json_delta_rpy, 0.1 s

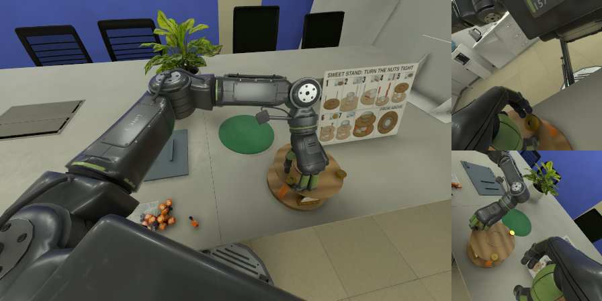R 423 -319 345, -2 -2 -100, 51 86 -2, 36, tips 15 21 125, 23 72 125, 6 73 125, -10 40 66, -22 39 60. L 360 -81 132, -1 -1 -100, 80 60 -1, 38, tips 15 -20 124, 24 -73 125, 6 -73 126, -10 -40 63, -21 -40 58. Base. Head 20 50. Camera 94 24 511, 60 22 -77, 34 -94 0

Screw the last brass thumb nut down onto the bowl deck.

{"left": {"position": {"x": 0.0, "y": 0.4, "z": 0.0}, "rotation": {"roll": 0.4, "pitch": -0.1, "yaw": 10.8}, "ring": {"ring_x": 0.0, "ring_y": 0.1, "ring_z": 1.2}}}
